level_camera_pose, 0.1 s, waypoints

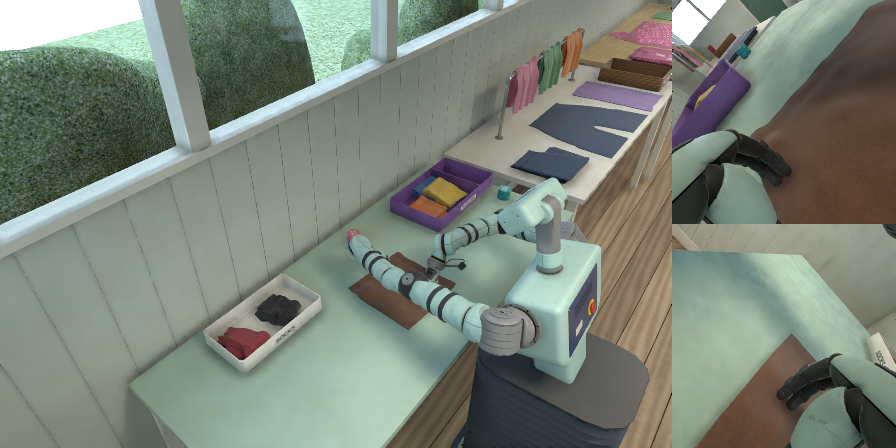R 258 1252 1239, -4 100 -3, -70 -5 -72, 52, tips 12 7 105, 18 72 105, 4 72 105. L 106 1253 1388, 3 100 3, -70 4 -71, 52, tips 10 -7 104, 18 -71 105, 3 -72 105. Base. Camera 1267, -3 59 80, 100 5 0
R565813560496600497430495428052t500500500i500500500m500500500 L526813597503600503430504429052t500500500i500500500m500500500 B500500500

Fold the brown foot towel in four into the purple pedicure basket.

R564814560496600496430494428035t502515499i500491500m500496500 L526814597503600503431505428036t503486499i500509500m500504499
